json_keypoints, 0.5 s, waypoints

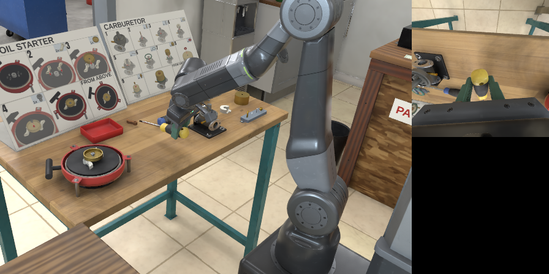R 522 1 71, 33 -16 -93, -11 97 -21, 33. Base. Camera -216 750 669, 56 -66 -50, -73 -68 8
{"arm": {"points": [482.7, 20.0, 183.0, 525.2, -25.0, 76.9, 519.3, 26.6, 65.9]}, "base": [0.0, 0.0, 0.000]}

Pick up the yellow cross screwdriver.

{"arm": {"points": [538.0, 76.3, 235.8, 559.5, -10.5, 151.8, 525.7, 19.3, 127.9]}}
